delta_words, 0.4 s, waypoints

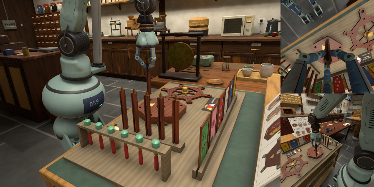R 24 201 868, -1 100 0, 100 1 -3, 14, tips 0 -14 146, 14 7 146, -14 8 146. Base. Camera 1212, -2 36 93, 100 6 0

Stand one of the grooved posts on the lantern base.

R down 8 tipaway 0 close 14t500519489i475487482m525486482
